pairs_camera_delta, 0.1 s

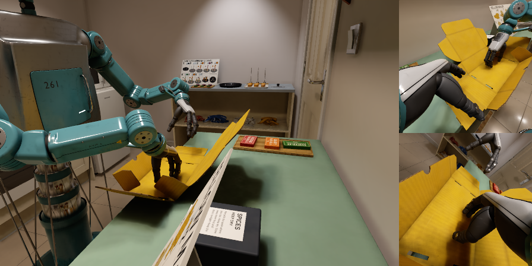R -100 139 706, 3 95 32, 46 -30 84, 52, tips 15 13 124, 21 80 125, 4 79 125. L -79 -7 908, -30 94 -13, -75 -15 64, 96, tips 15 12 123, 21 -105 124, 4 -106 125. Base. Camera 1162, -3 -95 -32

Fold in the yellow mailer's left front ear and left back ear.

R: position x=-1 y=+12 z=+3 rotation rx=-0.2 ry=+0.0 rz=+0.2 grip=+1 thumb thumb_x=-1 thumb_y=+0 thumb_z=+0 index index_x=+0 index_y=+0 index_z=+0 middle middle_x=+0 middle_y=+1 middle_z=+1 | L: position x=-7 y=+10 z=+20 rotation rx=-6.8 ry=-15.5 rz=+0.5 thumb thumb_x=+0 thumb_y=+0 thumb_z=+0 index index_x=+0 index_y=+0 index_z=+0 middle middle_x=+0 middle_y=+0 middle_z=+0 | base forward=+0 left=+0 turn_left=+0.0
